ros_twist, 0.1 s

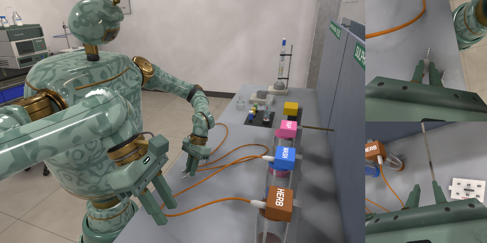R 460 -306 296, 45 1 -89, 0 -100 -1, 32. L 321 142 42, -16 -33 -93, -90 44 -1, 15. Base. Camera 649 -618 643, -38 83 -42, 92 40 -5

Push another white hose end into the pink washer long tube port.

right_twist: {linear: {x: 0.000, y: 0.000, z: 0.000}, angular: {x: 0.00, y: 0.00, z: 0.00}}
right_gripper: {position: 0.032}
left_twist: {linear: {x: 0.018, y: 0.014, z: 0.151}, angular: {x: 0.00, y: -0.01, z: 0.67}}
left_gripper: {position: 0.000}
cmd_vel: {linear: {x: 0.000, y: 0.000}, angular: {z: 0.00}}
